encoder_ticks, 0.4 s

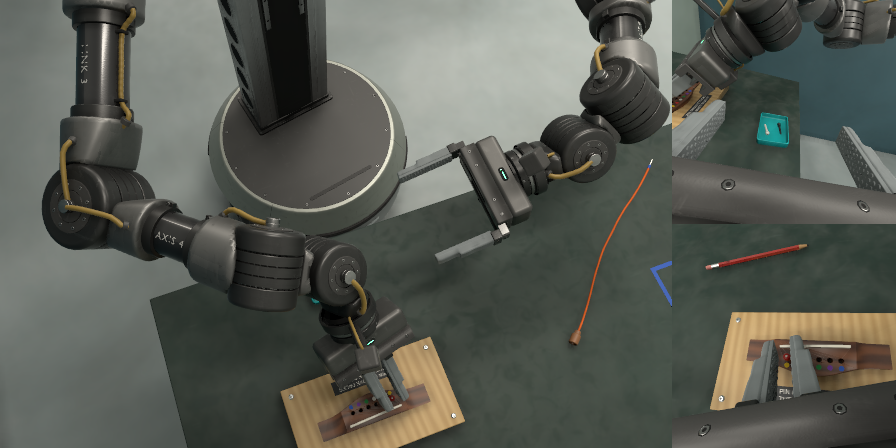R joints 61 35 -53 89 -59 -50 -75, 722 -261 56, 73 4 -69, 6 -100 0, 14. L joints 63 12 -58 74 -53 25 -135, 557 -111 135, -17 -96 -21, -98 17 0, 110. Torso joints 692. Camera 745 -363 868, -30 19 -94, 52 86 0
2746,2450,1442,3061,1376,1484,1197,14,2766,2185,1393,2888,1445,2334,512,110,692

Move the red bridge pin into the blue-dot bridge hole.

2734,2451,1432,3056,1412,1484,1175,14,2767,2185,1393,2887,1445,2334,512,110,692
